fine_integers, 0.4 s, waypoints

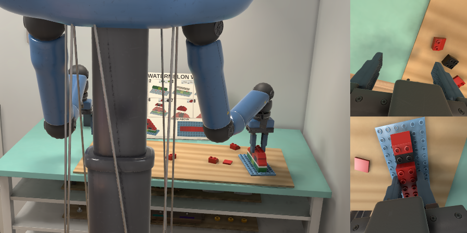R 433 -493 79, 1 0 -100, 8 -100 0, 30. L 508 194 112, 0 0 -100, 0 -100 0, 94. Base. Camera -1290 -69 767, 95 -6 -31, -5 -100 4
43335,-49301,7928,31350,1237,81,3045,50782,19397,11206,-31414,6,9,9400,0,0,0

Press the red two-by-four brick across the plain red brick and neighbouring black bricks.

43361,-49314,7896,31409,1244,-1,5345,50806,19378,11224,-31413,6,3,9400,-9,-4,-3
